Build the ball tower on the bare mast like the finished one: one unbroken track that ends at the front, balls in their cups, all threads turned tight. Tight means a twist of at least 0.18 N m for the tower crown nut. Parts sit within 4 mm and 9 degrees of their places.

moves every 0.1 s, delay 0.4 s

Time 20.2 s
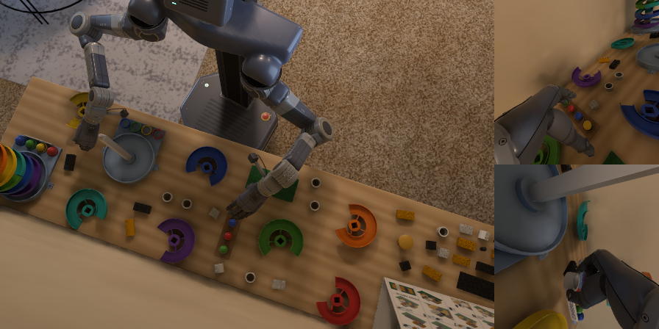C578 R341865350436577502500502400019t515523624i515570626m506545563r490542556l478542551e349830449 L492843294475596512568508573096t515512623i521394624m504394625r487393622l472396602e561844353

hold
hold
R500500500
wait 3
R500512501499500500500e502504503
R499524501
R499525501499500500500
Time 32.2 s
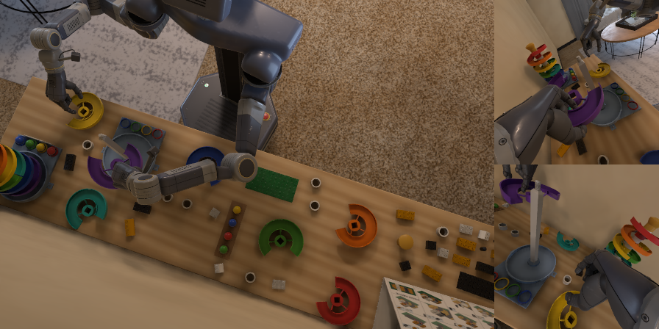C578 R347827374523596485474491404028t515517624i515576626m506544574r490540566l479539560e356820473 L406812311503598521595503470020t515478624i514429626m506455563r490458556l478459551e491801312

R501478501e499478499 L502478501e498478500
R502479501e499480499 L501479501500501500500e498479500
R501482501e500482499 L501482501e498481500
R501483500e500482499 L501483500e500482500
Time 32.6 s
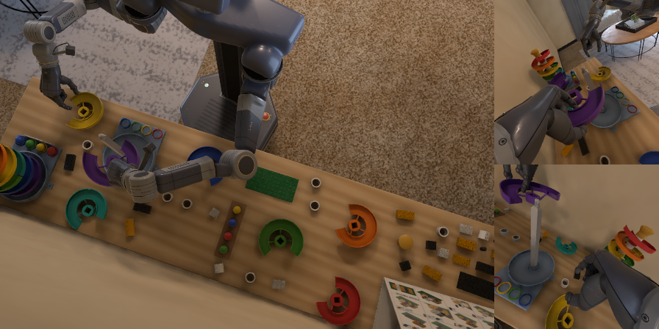C578 R347818374523596485474491404028t515517624i515576626m506544574r490540566l479539560e356811473 L406803311503598521595503470020t515478624i516429626m506455563r490457556l478458551e491792312

R501486500e501484499 L502486500e501485500
R502492500e501491499 L502492500e501492500
hold
hold
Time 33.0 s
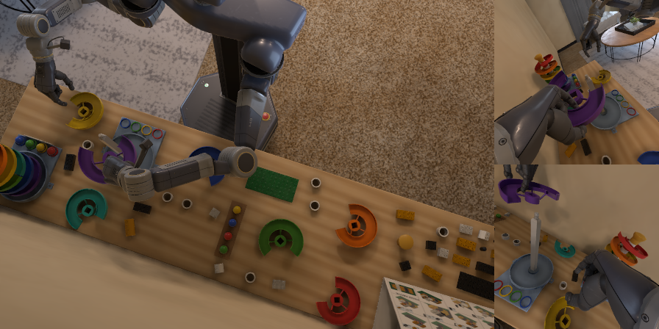C578 R347809375523596485474491404028t515517624i515576626m506544574r490540566l479539560e356802473 L406794312504598521595503469020t514478624i516430626m506455563r490457556l478458551e491783313

hold
hold
hold
hold
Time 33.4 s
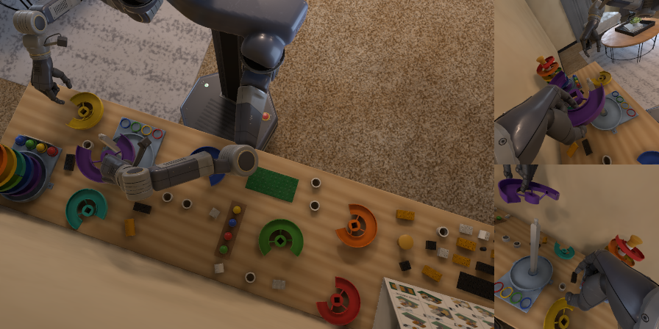C578 R347806374523596485474491404028t515517624i515576626m506544574r490540566l479539560e356798473 L406790311503598521595503469020t514478624i516430626m506455563r490457556l478458551e491779313

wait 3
L500499504t503480495
L493500518500499500500
L486501533499498500500
L484501536498497501500
L485500532
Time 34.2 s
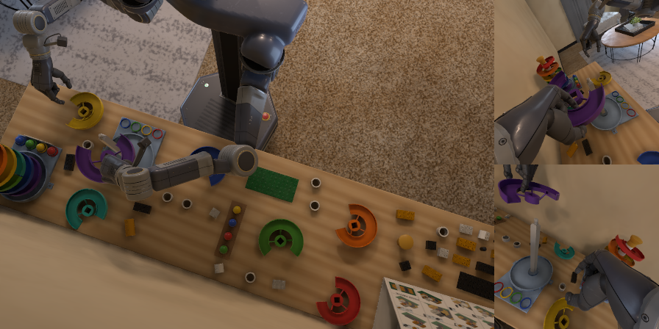C578 R347806374523596485474491404028t515517624i515576626m506544574r490540566l479539560e356798473 L406790311503598521595503469020t514478624i516430626m506455563r490457556l478458551e491779312

L489500524499499500500
L494500516500499500500e495497501
L496500511500499501500
L498500508
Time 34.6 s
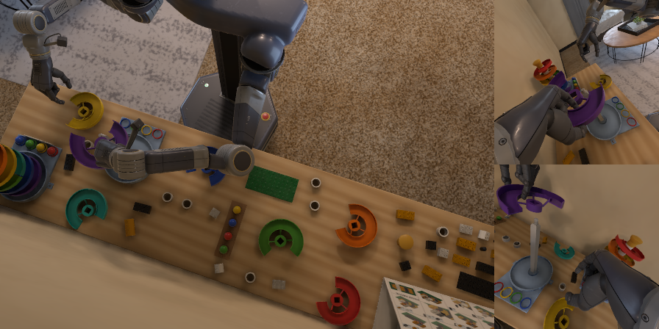C578 R347806374523596485474491404028t515517624i515576626m506544574r490540566l479539560e356798473 L400791323503598519596503471020t515478624i516430626m506455563r490457556l478458551e489781313

L500503505
L501506502
L502508500
L502510500
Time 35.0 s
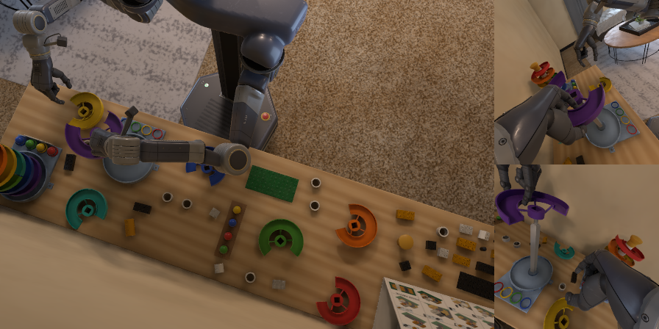C578 R347805374523596485474491404028t515517624i515576626m506544574r490540566l479539560e356798473 L396791331502598518596503473020t515478624i516430626m506455563r490457556l478458551e486780314

L502510500
L501509500
L501508500
L502508501
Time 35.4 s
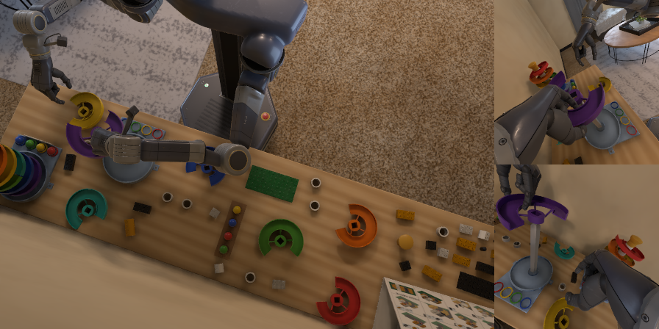C578 R347806374523596485474491404028t515517624i515576626m506544574r490540566l479539560e356798473 L396795332502598519596503473020t515478624i516430626m506455563r490457556l478458551e487782314

L502509501
L501509501
hold
hold
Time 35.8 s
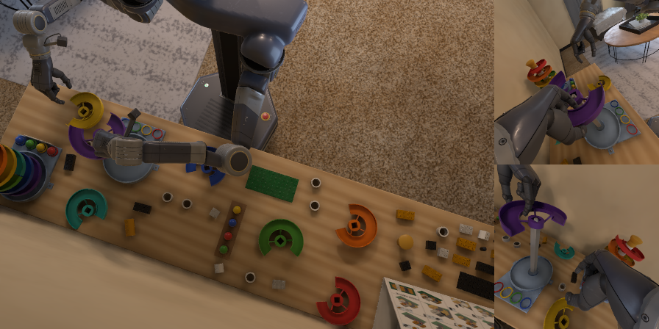C578 R347805374523596485474491404028t515517624i515576626m506544574r490540566l479539560e356798473 L396799332502598519596503473020t515478624i516430626m506455563r490457556l478458551e487785315

Lt503480495i501520494
hold
L501502500
L501514500499500500500t503482496i502518495
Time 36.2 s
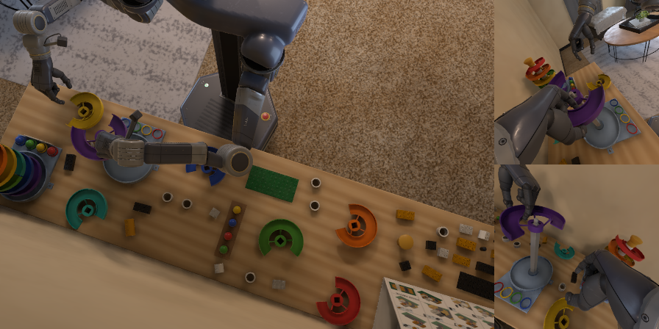C578 R347805374523596485474491404028t515517624i515576626m506544574r490540566l479539560e356798473 L396802332502598519596503473020t515478624i516430626m506455563r490457556l478458551e488788315

L501528499t503479495i503519494e504513502
L501538499i503519495e507518503
L502543500500500500500e508522505
L502544500
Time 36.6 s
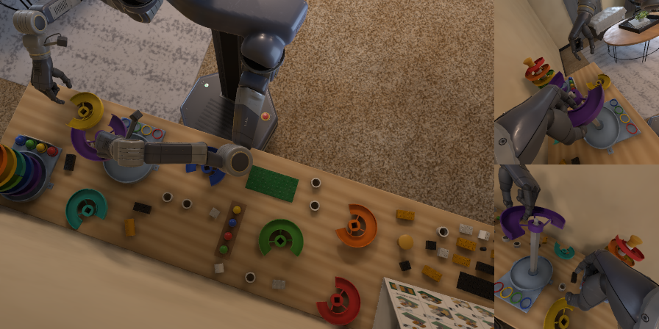C578 R347805374523596485474491404028t515517624i515576626m506544574r490540566l479539560e356798473 L396803332502598518596503473020t515478624i514430625m506455563r490457556l478458551e488788315

L501544500
L502544500
L502544500
L501544500e504518509
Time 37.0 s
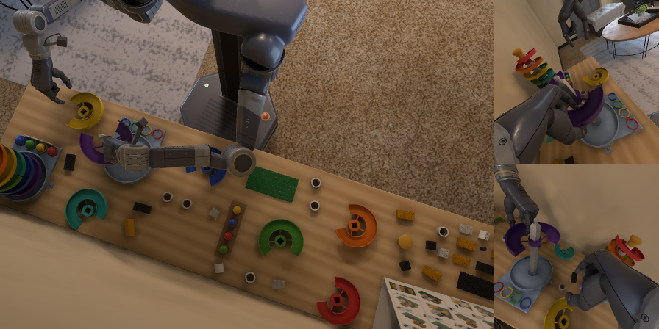C578 R347805374523596485474491404028t515517624i515576626m506544574r490540566l479539560e356798473 L396821332503598518596502472020t515478624i515430625m506455563r490457556l478458551e491796317

L501544500e503516509
L502544500e502517510
L502543500
L501538500
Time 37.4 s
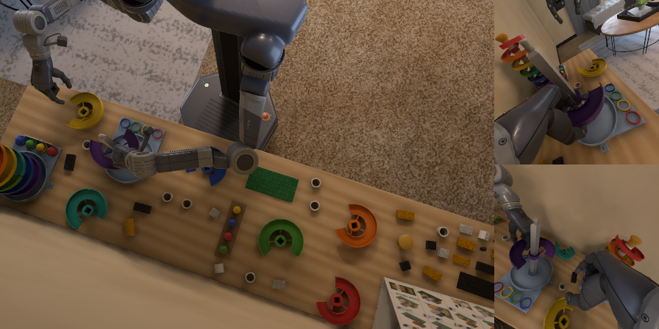C578 R347805374523596485474491404028t515517624i515576626m506544574r490540566l479539560e356798473 L396841332503598518596502472020t515478624i515430625m506455563r490457556l478458551e493807321

L501533501
L501525501
L501516500
L501507500
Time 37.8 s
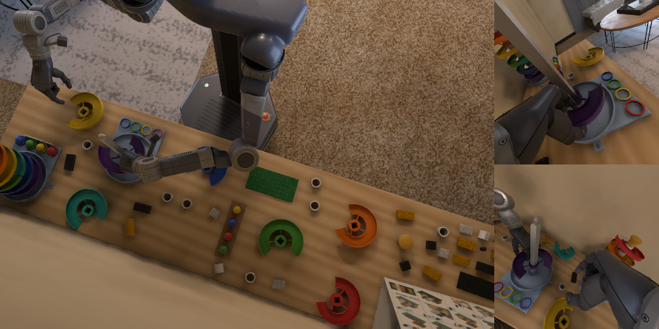C578 R347805374523596485474491404028t515517624i515576626m506544574r490540566l479539560e356798473 L396860332503598518596502472020t515478624i515430625m506455563r490457556l478458551e495814325

hold
hold
hold
hold
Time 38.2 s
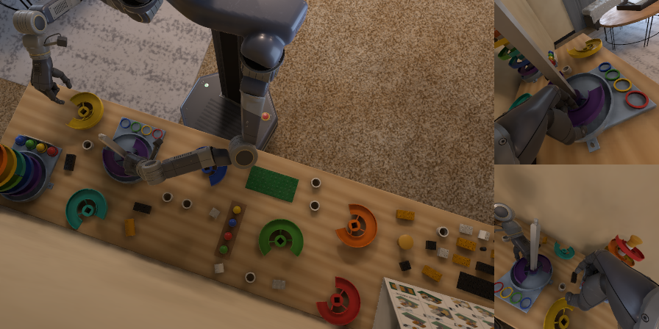C578 R347805374523596485474491404028t515517624i515576626m506544574r490540566l479539560e356798473 L396871332503598518596502472020t515478624i515430625m506455563r490457556l478458551e494819329

hold
L502500499
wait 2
L501499500
hold
Lt501489498i501510498
L502499500t500499500i500500501
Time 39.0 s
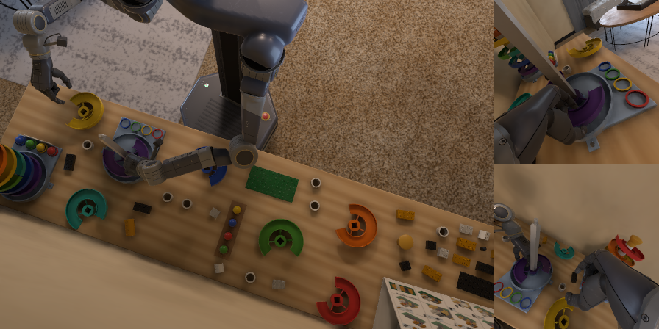C578 R347805374523596485474491404028t515517624i515576626m506544574r490540566l479539560e356798473 L396871332502598518596503472020t515478624i515430625m506455563r490457556l478458551e494819329

Lt500502500i500498500
L502500500t501503500i500498500
Lt500504500i500497499
Lt500504500i500496500m500501503r500501502l500501501
Lt500502500m500501507r500502504l501502505
Li500498500m500502507r500501503l500502503
L501499501m500500506r500501506l501502506
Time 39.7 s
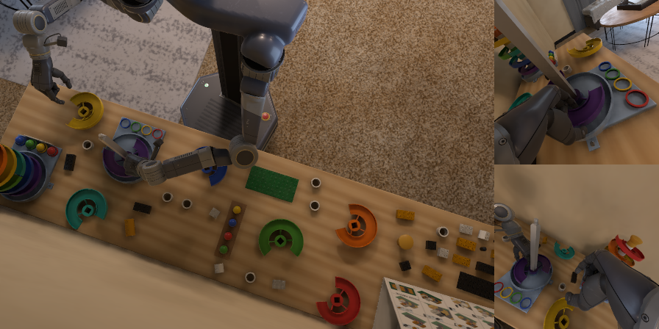C578 R347805374523596485474491404028t515517624i515576626m506544574r490540566l479539560e356798473 L396871331502598518596503472024t515480624i515427626m506455563r490457556l478458551e495819329

Lm500500505
Lr500501505l501501504
Lr500500502
Lm500500501r500500502l500500501
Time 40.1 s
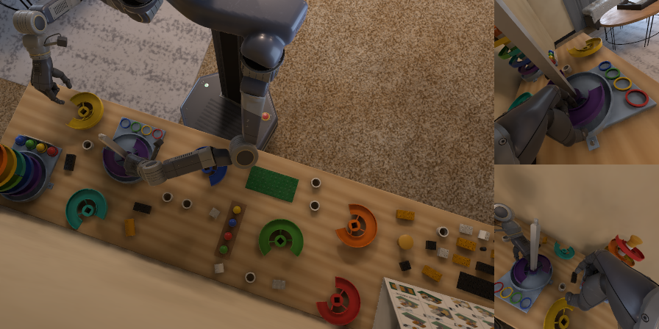C578 R347805374523596485474491404028t515517624i515576626m506544574r490540566l479539560e356798473 L396871331503598518596503473028t515483624i515423626m506457569r490459560l478460554e495819329

L502494500l500500501
L503485500
L509476498i500501500e508491491
L519470495
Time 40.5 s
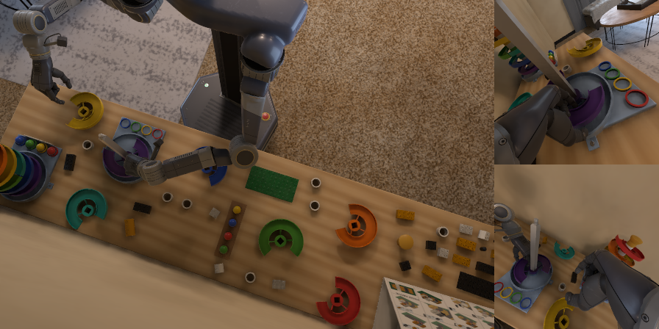C578 R347805374523596485474491404028t515517624i515576626m506544574r490540566l479539560e356798473 L396871332503598518596503472028t515483624i515423626m506457573r490460565l479461558e495819329

L529473488501496499500
L535482479503491498500
L535492474505487498500
L531499473506485498500e527504504
